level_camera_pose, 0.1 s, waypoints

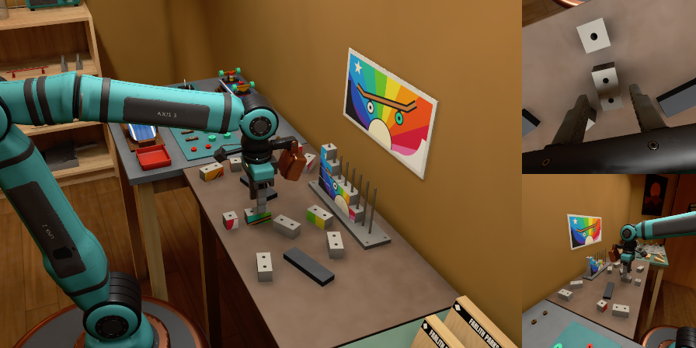R -11 744 1060, 0 100 0, -30 0 96, 50. Camera 801, 0 53 85, 100 0 0
R497686515500600500470500596050

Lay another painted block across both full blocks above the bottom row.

R497694515500600500471500596050
